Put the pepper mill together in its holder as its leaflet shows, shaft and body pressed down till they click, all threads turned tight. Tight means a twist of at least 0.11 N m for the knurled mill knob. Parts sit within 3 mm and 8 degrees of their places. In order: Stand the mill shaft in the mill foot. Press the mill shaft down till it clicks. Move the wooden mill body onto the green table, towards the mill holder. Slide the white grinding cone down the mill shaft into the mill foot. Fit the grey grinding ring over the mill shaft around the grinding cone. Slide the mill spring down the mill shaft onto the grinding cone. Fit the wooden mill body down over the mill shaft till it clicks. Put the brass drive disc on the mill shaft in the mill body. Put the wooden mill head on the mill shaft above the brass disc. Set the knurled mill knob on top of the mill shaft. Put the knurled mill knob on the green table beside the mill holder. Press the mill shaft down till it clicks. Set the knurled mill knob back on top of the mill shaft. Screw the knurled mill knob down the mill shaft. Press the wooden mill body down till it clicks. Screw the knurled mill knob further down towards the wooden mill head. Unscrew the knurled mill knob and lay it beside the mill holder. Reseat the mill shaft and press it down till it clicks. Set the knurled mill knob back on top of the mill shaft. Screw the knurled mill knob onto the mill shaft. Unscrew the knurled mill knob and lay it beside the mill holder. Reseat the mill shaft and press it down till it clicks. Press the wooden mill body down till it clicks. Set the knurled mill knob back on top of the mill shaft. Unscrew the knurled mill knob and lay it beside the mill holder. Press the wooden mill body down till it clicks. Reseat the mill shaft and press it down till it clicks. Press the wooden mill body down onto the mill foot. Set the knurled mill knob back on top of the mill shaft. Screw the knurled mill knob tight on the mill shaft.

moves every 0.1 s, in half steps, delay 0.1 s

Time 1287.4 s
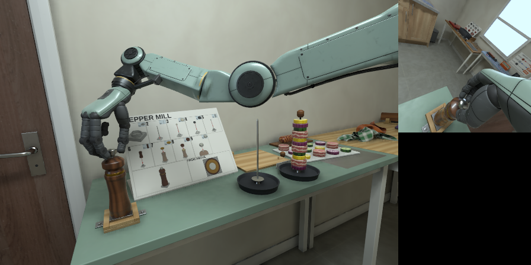C511 R441531372500600500440500420027t520533649i530579650m508578650r486548580e531496367

Rm500499500
hold
hold
hold
Rm500499500
hold
hold
hold
Rm500499500
hold
hold
hold
Rm500499500
hold
hold
hold
Rm500499500
hold
hold
hold
Rm500499500
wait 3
Rt500499500i500502500m500507500
hold
hold
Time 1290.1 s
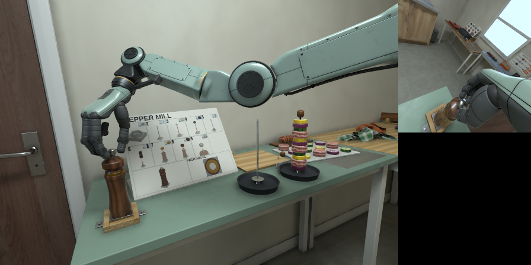C511 R441531372500600500440500420027t520532649i531580650m508578650r486548580e531496367

Rt500499500
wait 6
Rt500502500i500499500m500499500
Rr500500499
Ri500498500m500498500r501500500
Rr500500501
Rr500500501
hold
hold
Rt500501500i500499500m500499500r500500499
hold
hold
Rt500501500i500499500r500500499
Rm500499500r500500501
Rr500500501
hold
hold
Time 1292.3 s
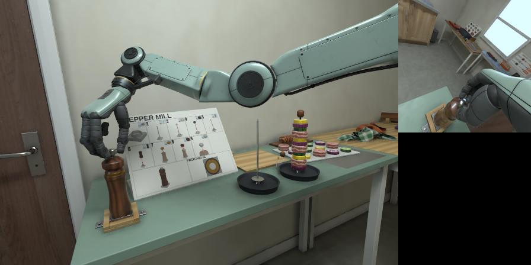C511 R441531372500600500440500420022t520535649i530576650m508577650r487548579e531496367

Rt500501500i500499500
Rm500499500r500500499
Ri500498500
Rt500501500
Rt499501500m500499500
Rr500500501
hold
hold
Rt500502500i500499500
Rr500500499
hold
Rm500499500
Ri500498500r500500499
hold
Rt500502499i500498499r500500499
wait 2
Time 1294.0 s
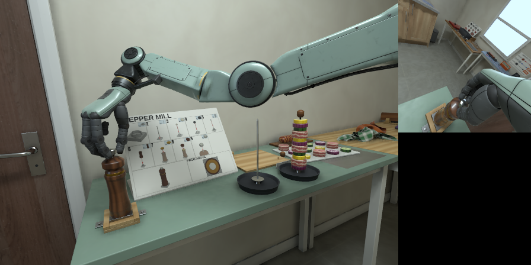C511 R441531372500600500440500420019t519537649i531574650m508576650r487548578e531496367

Ri500499500
hold
Rt500503500i500498500m500498500r500500499
R500498500m500498499r500501498
Rr500501497
R502496499t501504499
Ri499498499r500500498
R500498500
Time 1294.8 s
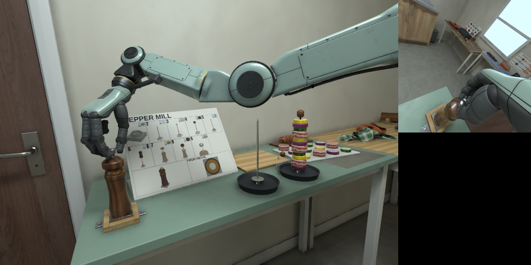C511 R441531372500600500440500420018t520538649i531574650m508575650r487549575e531497367

hold
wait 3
R500500500
R500502500
hold
hold
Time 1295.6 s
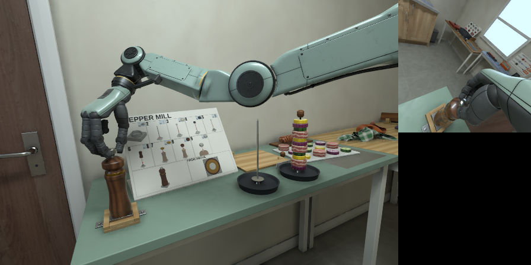C511 R441531372500600500440500420019t520537649i531574650m508575650r487549574e531496367

hold
Rt500502500i500499500m500499500
Rt500500501i500499500m500499500
Rt500499500i500501500m500501500
hold
R500502500t500499499i500502500m500502500
Rt500498500i500502500m500502500
Rt500495500i500505500m500505500
Rt500493500i500507500m500507500r500500503
Rm500505500r500499504
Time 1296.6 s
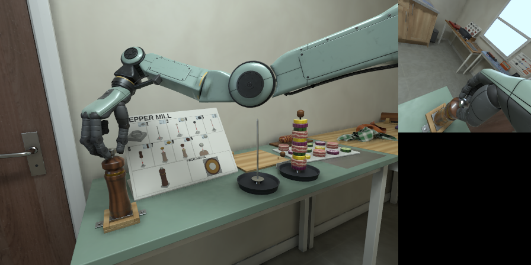C511 R441531372500600500440500420024t519535649i531577650m508578650r487549574e531496367

Rr500499504
hold
Rr500500502
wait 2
R500500500500510500500
R500498500500528500500
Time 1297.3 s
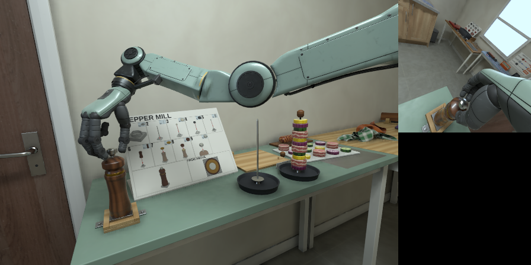C511 R441531372500600500439500421035t519529649i531583650m508583650r487548580e532498367

R500500500500544500500
R500500500500556500500
R502500499500562500500
R500498497500566500500
R500498497500572500500
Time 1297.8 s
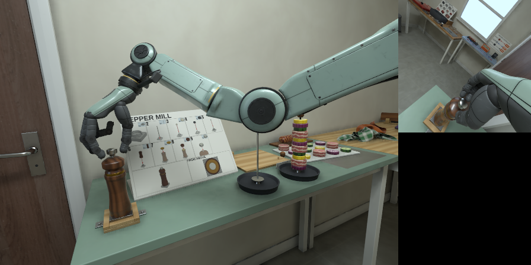C511 R441531372500600500408500460035t519529649i531583650m508583650r487548580e538516360

R502500499502578499500
R502500499502580499500
R499498498502582499500
R499498498502584499500
R500500497502586499500
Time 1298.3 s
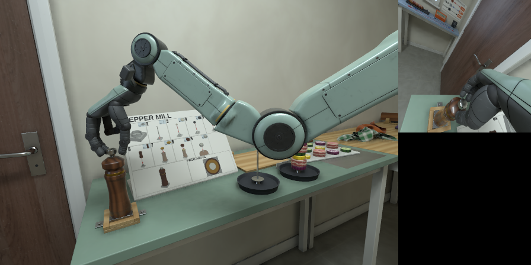C511 R441531372500600499406500535035t519529649i531583650m508583650r487548580e539523348

R500500497503586497500
R499498498503584497500
R499496498503580497500
R500498497503574497500
R500498497503568497500
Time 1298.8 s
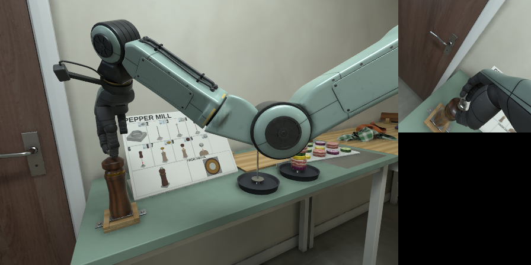C511 R441530371499600499460501592035t519529649i531583650m508583650r487548580e531514337

R499498498502562499500
R500498500500554497500
R502498499500544497500
R500498500500538500500
R500498500500526500500
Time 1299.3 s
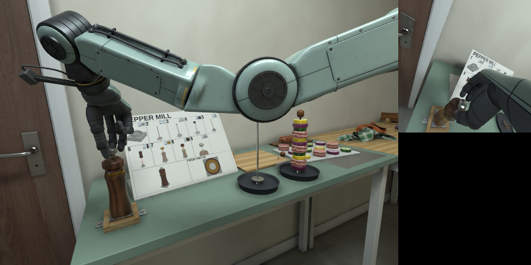C511 R441530371500600500508500600035t519529649i531583650m508583650r487548580e525499335

R500498500
hold
R500500500500500500500
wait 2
Rt500503500i500497500m500498500
Rt500505500i500495500m500495500
Rt500505500i500495500
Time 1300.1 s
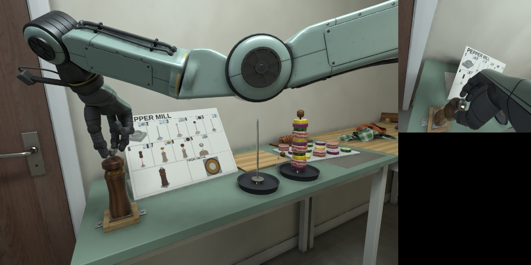C511 R441530371500600500520500598034t519529649i531583650m508582650r487548580e523492335

Rt500504500i500494500m500495500
Rt500504500i500494500m500495500
Rt500504500i500494500m500495500
Rt500504500i500497500m500495500
Rt500499500i500500499m500495500
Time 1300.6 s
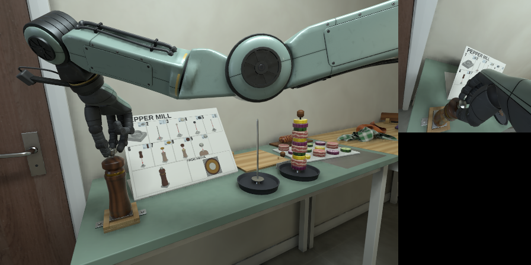C511 R441530371500600500520500598019t519536649i531574651m508574650r487548580e523492335

Rt500502499i500497499m500499499
Rt501516495i499490497m500494497r500500498
Rt503528491i498486496m500490495r500500496
hold
Rt503524492i497487496r500500496
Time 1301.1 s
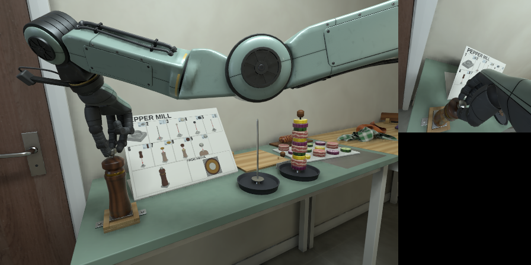C511 R441530371500600500520500598015t519538648i531573650m508572649r487548578e523492335

Ri497486495r500500497
Rr500500497
Rt504523492r500500497
hold
R500500500r500501497
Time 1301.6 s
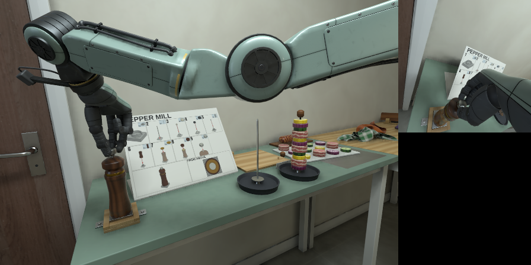C511 R441530371500600500520500598015t519538648i531573650m508572649r487548573e523492335

R500506500
R500512500r500501497
R500516500t504526491i497485495m499489495r500501498
R500520500499494498500t505530489i497483494m499487494r500501498
R500520500499478498500t505533487i497481493m499486494r500502499
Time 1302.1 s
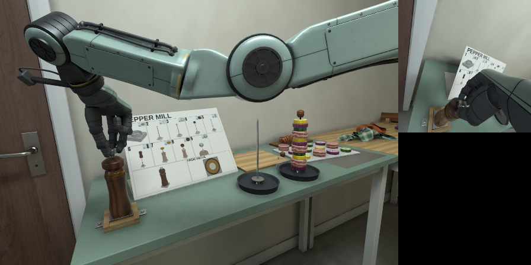C511 R441530371499600500520500598015t519538648i531573650m508571649r487550569e523492335

R500518500499464498500m499486494
R501518502500456497500i496481493
R501518502502448499500
R500518500500442500500
R500518500499436498500
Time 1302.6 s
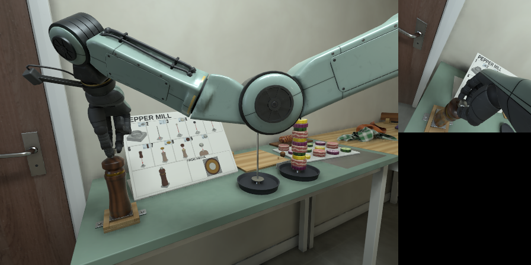C511 R441531371499600500480499598014t519539648i532573650m507571649r487552568e530512336

R501518502500428497500
R501518502500420497500
R501518502499418498500
R500516503499416498500
R500518503499416498500
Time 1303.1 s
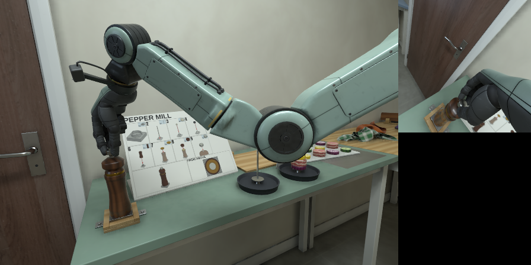C511 R441531371500600500425499566014t519539648i532573650m507571649r487552568e537522343

R500516503499416498500
R501516502499414498500
R498516501497416500500
R498516501497418500500
R500516503497424500500
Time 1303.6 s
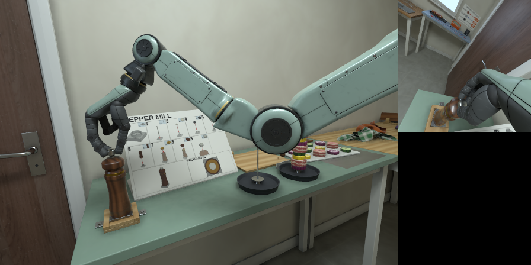C511 R441531372500600501401500484014t520539648i531573650m507571649r487552568e538518358

R498516501497430500500
R500516500499432498500
R500516500499440498500
R500516500499448498500
R500514500499462498500
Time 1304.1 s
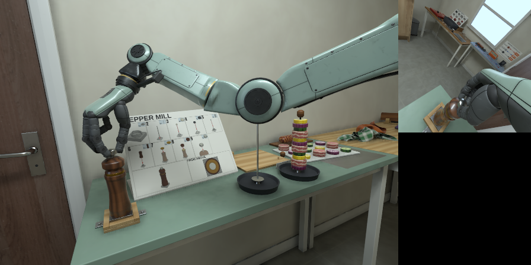C511 R440531372499600501430500429014t520539648i531573650m507571649r487552568e532500366

R500514500499482498500
R500516500499494498500
hold
hold
R500510500i496480492m500487494
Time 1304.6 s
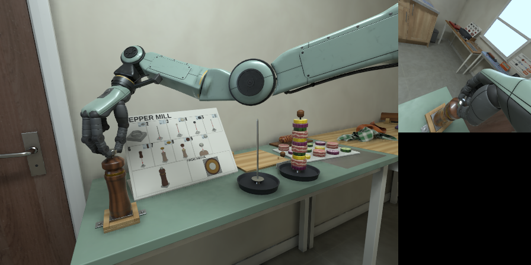C511 R441531372499600500440500420014t520539648i532573650m507571649r487552568e531496367

R500506500
R500502500
R500500500
R500500500
hold
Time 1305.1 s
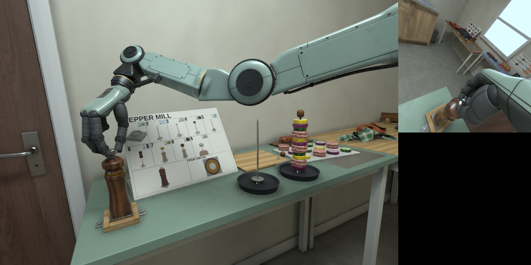C511 R440531372500600500440500420014t520539648i531573650m508571649r487552568e531495367

hold
R500500500t501517495i498489497m500494498
Rt501500500i500499500m500499500
Rt500499500i500501500m500501500
hold
Rt500500499i500501499m500501499
Ri500501500m500501500
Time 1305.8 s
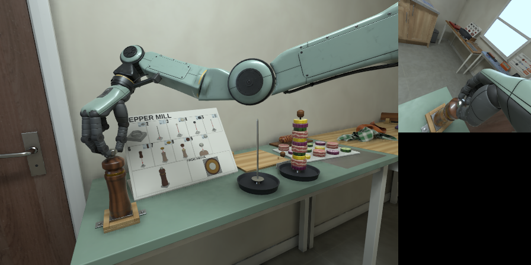C511 R440530372500600500440500420018t520536649i532575651m508572649r487552568e531495367

Rt500496500i499505500m500505500r500500501
Rt499492500i499509499m500511500r500498505
Ri499507500m500511501r500497508
Rt500496501i500503500m500506501r500497508
Rr500499506
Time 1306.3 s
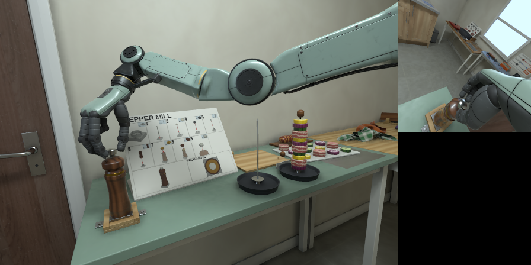C511 R440531372500600500440500420034t519530648i531583650m508582649r487550572e531495367

Rt500501500i500499500m500499500r500500504
Rt500501500
hold
R500498500500510500500r500500501
R500498500500528500500
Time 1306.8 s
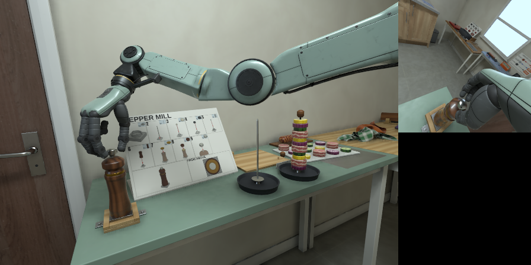C511 R440530372500600500439500421034t520530649i531583650m508583650r487549579e531497367

R502500499500542500500
R502502499500554500500
R502502499500562500500
R502500499500566500500
R502500499502572499500
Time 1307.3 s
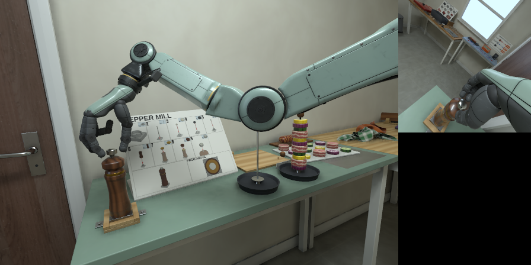C511 R441530372500600500412500453034t520530649i531583650m508583650r487549580e536512363

R500500500502576499500
R499500498502580499500
R500500497502582499500
R500500497502584499500
R500500497502586499500
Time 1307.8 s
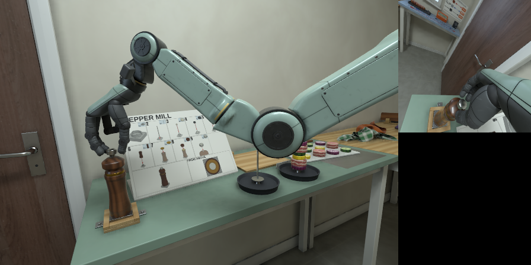C511 R441530372500600499406500533034t520530649i531583650m508583650r487549580e539523348

R499500498504586499500
R499498498503584497500
R499498498503582497500
R499500498503574497500
R500500497502566499500
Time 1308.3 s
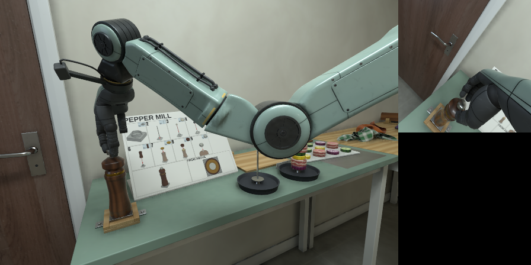C511 R441530371499600499459500591034t520530649i531583650m508583650r487549580e531514337

R502498499502562499500
R500498500500556497500
R499498498500546497500
R499498498502540499500
R502500499500528500500
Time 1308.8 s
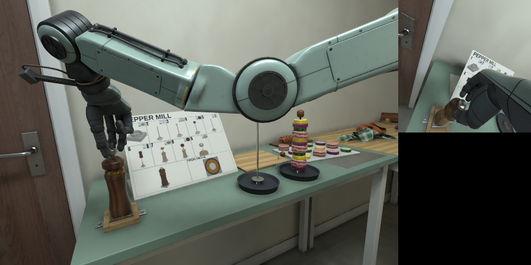C511 R441530371500600500508500600034t520530649i531583650m508583650r487549580e525499335

hold
hold
Rt500501500i500499500
Rt500504500i500495500m500496500
Rt500505500i500494500m500495500
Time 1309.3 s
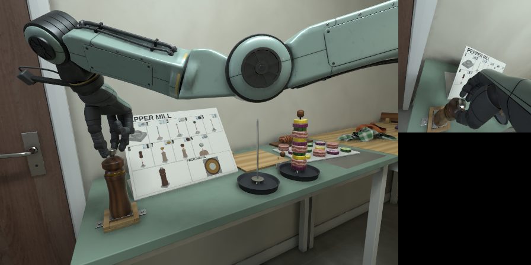C511 R441530371500600500520500598032t520531649i531581650m508582650r487549580e523492335

Rt500505500i500494500m500495500
Rt500505500i500494500m500495500
Rt500504500i500494500m500495500
Rt500505500i500494500m500495500
Rt500499500i499499499m500495500
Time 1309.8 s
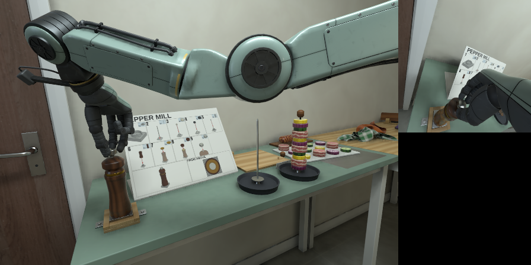C511 R441530371500600500520500598019t520536649i531574651m508574650r487549580e523492335

Ri499500499m500495500
R500500500t500503499i499496499m501500500
Rt501519495i499489497m500496497r500500498
Rt502529491i498485496m499491495r500500496
Rt503528491i498485495m499489495
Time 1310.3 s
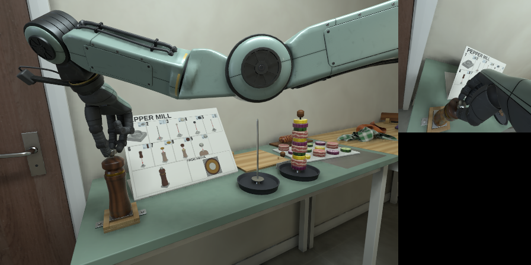C511 R441530371500600500520500598015t519538649i531573650m508572649r487549578e523492335

Rr500500496
Rt504525491i497485495r500500497
Rr500500497
Rr500501497
hold
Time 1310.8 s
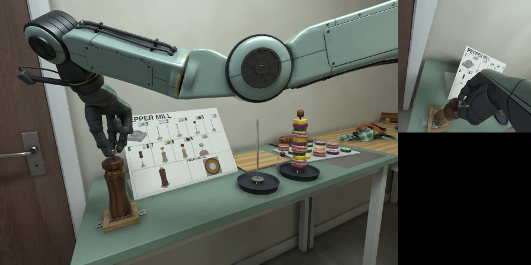C511 R441530371500600500520500598014t519539649i532573651m508572649r487549573e523492335

R500504500r500501497
R500510500
R500514500t505526491i496483494m500488495r500501497
R500518500t505530489i496482493m499487494
R500520500499490498500t506533487i496480492m499485493r500501498
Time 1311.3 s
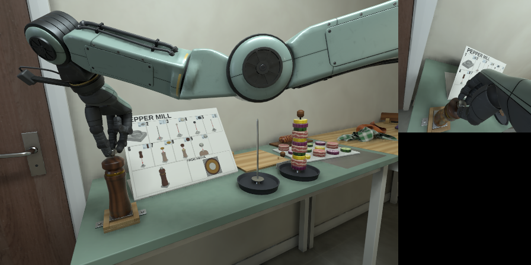C511 R441530371499600500520500598014t519539649i532573651m508571649r487551568e523492335

R500520500500472497500t506534486i496479492r500501499
R500520500500460497500
R500520500499452498500
R501520502499444498500
R501520502500440497500
